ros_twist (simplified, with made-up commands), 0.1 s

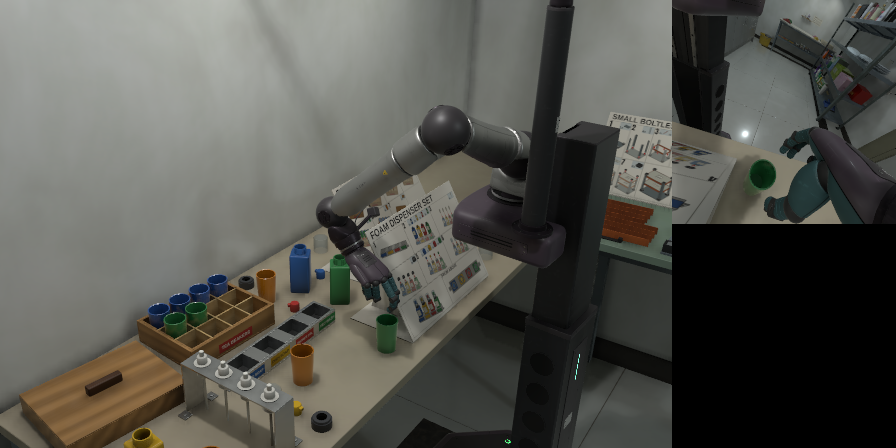R 207 353 145, -3 -17 -99, -99 15 0, 64, tips 15 8 124, 23 86 125, 7 86 125, -10 41 65, -22 39 60. Base. Camera -648 1510 1026, 59 -69 -43, -76 -65 0

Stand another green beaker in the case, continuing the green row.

twist: {linear: {x: -0.010, y: -0.001, z: -0.035}, angular: {x: -0.02, y: 0.03, z: 0.07}}
gripper: {position: 0.064}
thumb: {thumb_x: 0.000, thumb_y: 0.000, thumb_z: 0.000}
index: {index_x: 0.000, index_y: 0.000, index_z: 0.000}
middle: {middle_x: 0.000, middle_y: 0.000, middle_z: 0.000}
ring: {ring_x: 0.000, ring_y: 0.000, ring_z: 0.000}
little: {little_x: 0.000, little_y: 0.000, little_z: 0.000}
cmd_vel: {linear: {x: 0.000, y: 0.000}, angular: {z: 0.00}}
